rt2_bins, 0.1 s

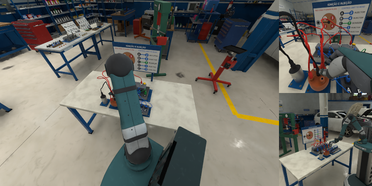R 488 -291 965, 67 12 -74, 17 -99 -1, 2, tips 16 35 125, 16 59 126, 7 45 63. Base. Head -57 46. Camera -16 105 1627, 38 -59 -71, -84 -54 0

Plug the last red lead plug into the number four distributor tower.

0 128 129 127 128 128 128 254 127 125 129 127 130 130 128 128 128 128 128 128 128 128
